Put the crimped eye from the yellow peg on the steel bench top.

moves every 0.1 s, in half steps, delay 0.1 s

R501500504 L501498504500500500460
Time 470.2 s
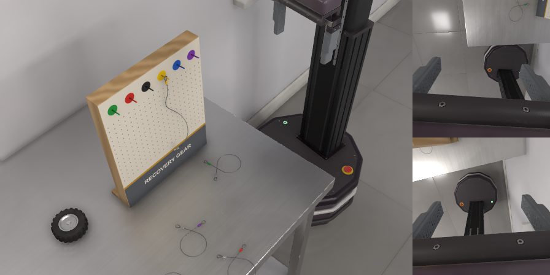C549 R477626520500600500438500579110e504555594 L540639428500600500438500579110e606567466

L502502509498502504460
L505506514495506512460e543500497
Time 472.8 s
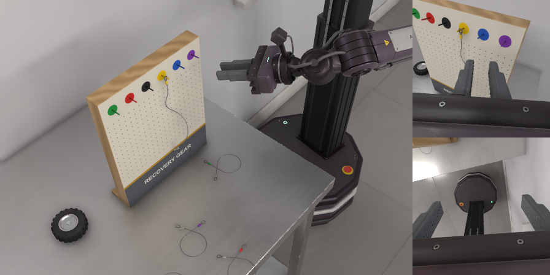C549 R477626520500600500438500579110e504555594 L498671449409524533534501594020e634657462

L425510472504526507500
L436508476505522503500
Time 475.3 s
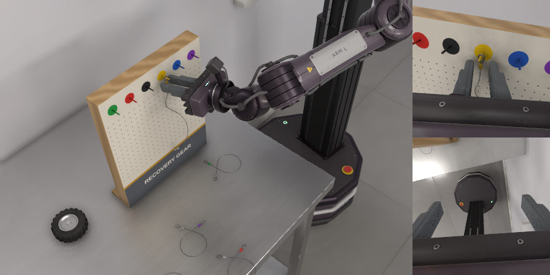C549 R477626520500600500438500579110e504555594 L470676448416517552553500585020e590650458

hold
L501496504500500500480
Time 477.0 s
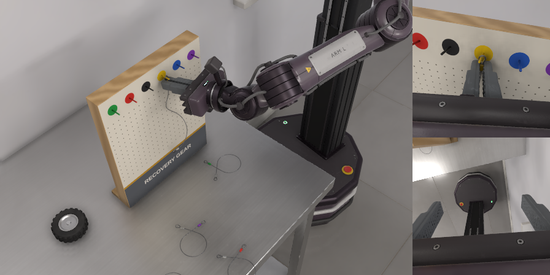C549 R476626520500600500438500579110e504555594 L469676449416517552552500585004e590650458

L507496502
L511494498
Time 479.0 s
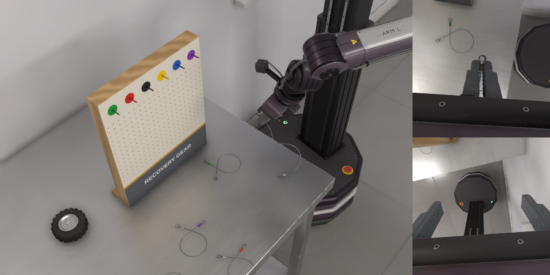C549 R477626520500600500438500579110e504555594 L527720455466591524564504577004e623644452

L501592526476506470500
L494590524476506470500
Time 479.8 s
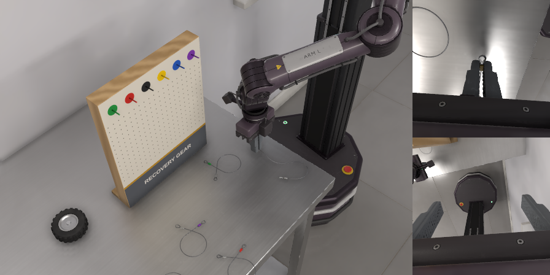C549 R476626520500600500438500579110e504555594 L525757462506600495569500572004e591658462

L503510500
hold
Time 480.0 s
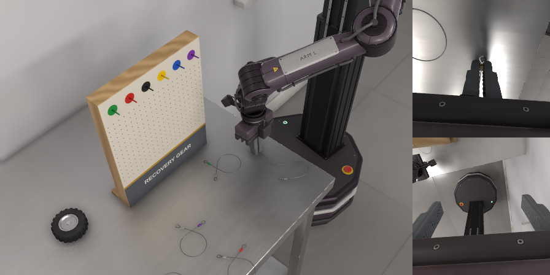C549 R476626520500600500438500579110e504555594 L525758462507600494569500572004e589659464

hold
hold
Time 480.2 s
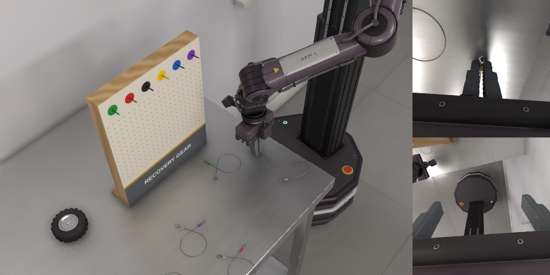C549 R477626520500600500438500579110e504555594 L525759462506600494569500572004e589659464

hold
hold
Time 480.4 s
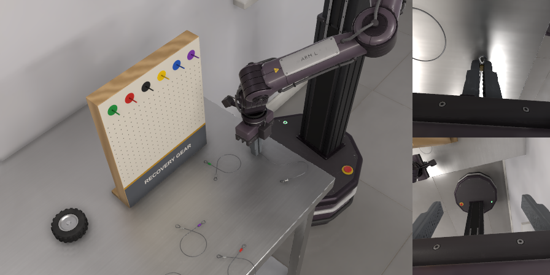C549 R477626520500600500438500579110e504555594 L525759462506600494569500572004e589659464

hold
L500498500
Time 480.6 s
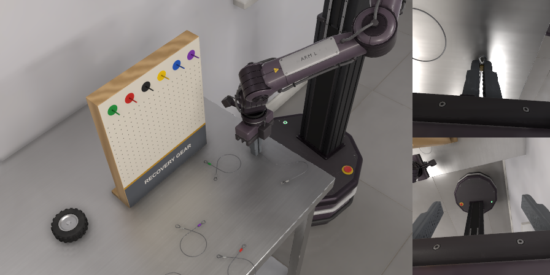C549 R476626520500600500438500579110e504555594 L525759462506600494569500572004e589659464

hold
hold
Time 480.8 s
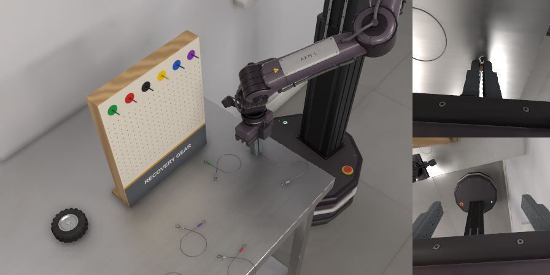C549 R477626520500600500438500579110e504555594 L525759461506600494569500572004e589659464

hold
hold
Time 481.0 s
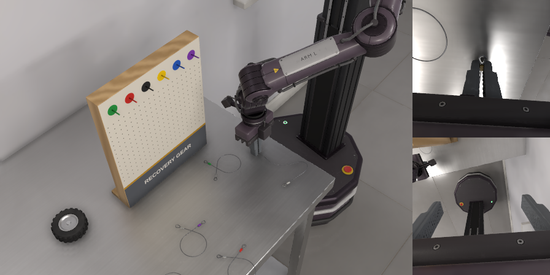C549 R477626520500600500438500579110e504555594 L525759461506600494569500572004e589659464

hold
hold
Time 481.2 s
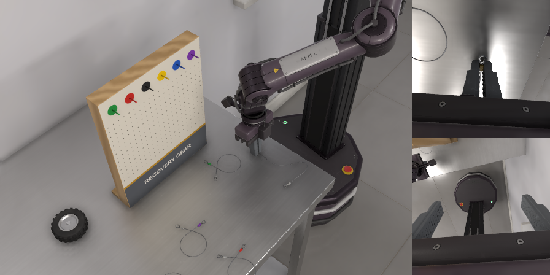C549 R476626520500600500438500579110e504555594 L525759461506600494569500572004e589659464

hold
hold
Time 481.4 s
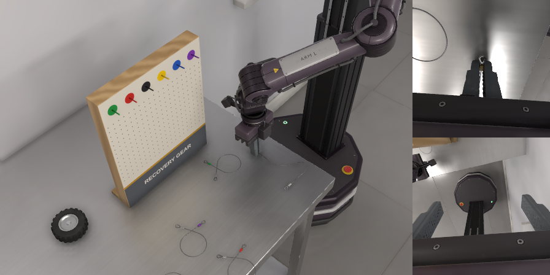C549 R476626520500600500438500579110e504555594 L525759461506600494569500572004e589659464

hold
L500498503500500500528
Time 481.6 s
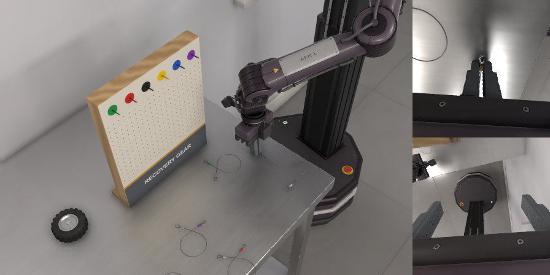C549 R476626520500600500438500579110e504555594 L525759461506600494569500572004e589659464

hold
hold
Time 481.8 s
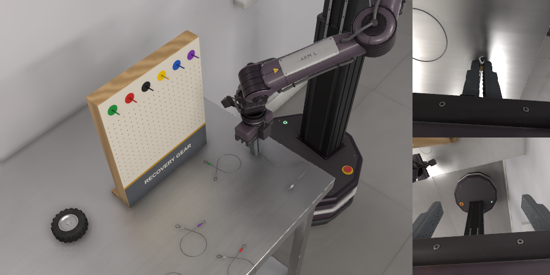C549 R477626520500600500438500579110e504555594 L525759462506600494569500572004e588659464

hold
hold
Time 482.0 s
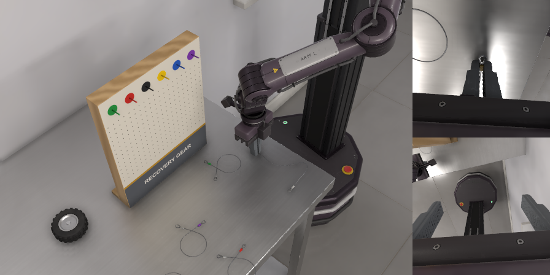C549 R476626520500600500438500579110e504555594 L525759462506600494569500572011e588659464

hold
hold
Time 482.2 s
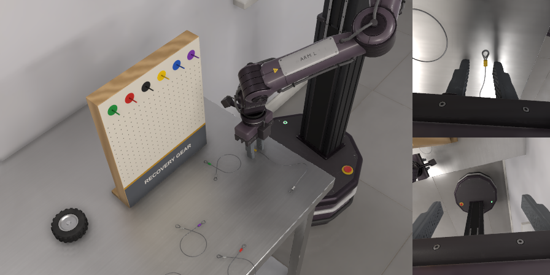C549 R476626520500600500438500579110e504555594 L525759462506600494569500572032e588659464

L503486503
L503468503
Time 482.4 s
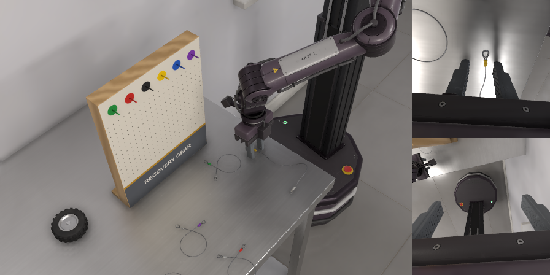C549 R476626520500600500438500579110e504555594 L525758462506600494569500572032e588659464

L501442502
L501418502e503464476
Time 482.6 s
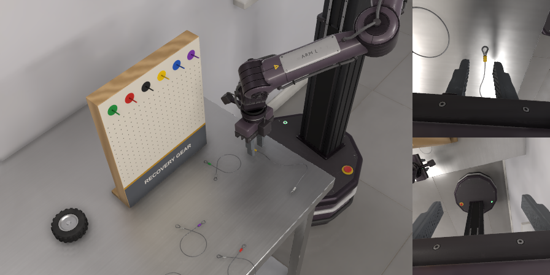C549 R476626520500600500438500579110e504555594 L525754462506600494569500572032e589658463

L501414502e496450471
L501424502e492446475
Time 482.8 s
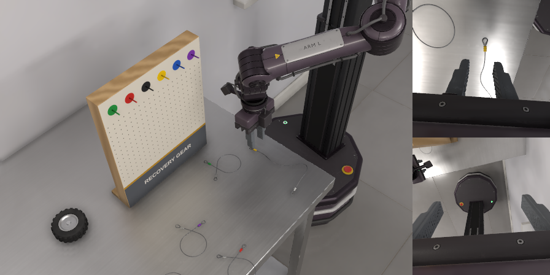C549 R477626520500600500438500579110e504555594 L525744461506600494569501572032e590654460

L503450503e490462485
L503478503
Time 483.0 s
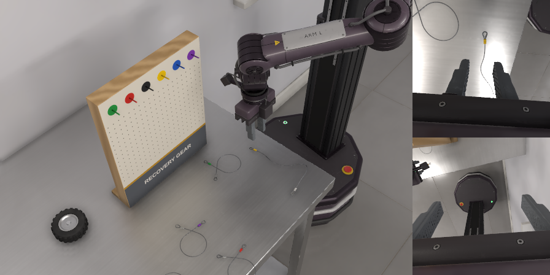C549 R477626520500600500438500579110e504555594 L525737461506600494569501572032e590648457

hold
hold
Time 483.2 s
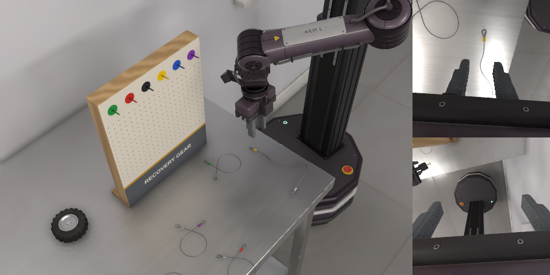C549 R476626520500600500438500579110e504555594 L525736462506600494569500572032e590646456

hold
hold
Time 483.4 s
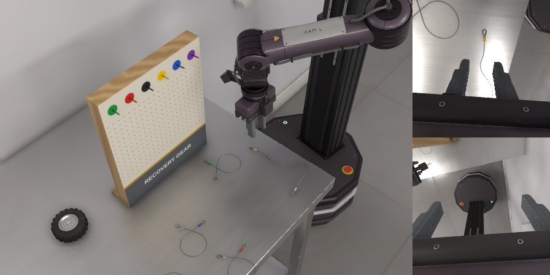C549 R476626520500600500438500579110e504555594 L525736461506600494569500572032e590646456

hold
hold
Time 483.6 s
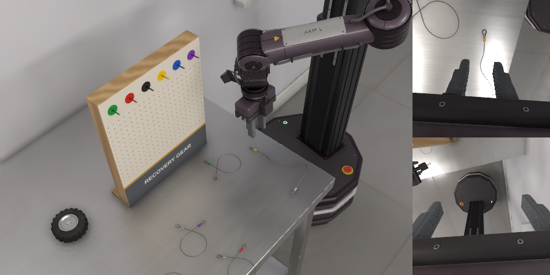C549 R477626520500600500438500579110e504555594 L525736461506600494569500572032e590646456

hold
hold
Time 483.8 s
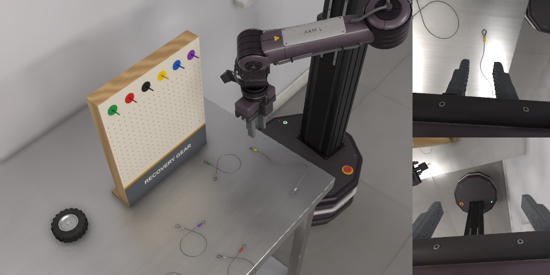C549 R477626520500600500438500579110e504555594 L525736462506600494569500572032e590646456

hold
hold
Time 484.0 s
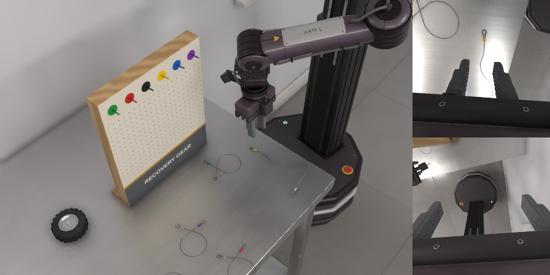C549 R477626520500600500438500579110e504555594 L525736462506600494569500572032e590646456

done
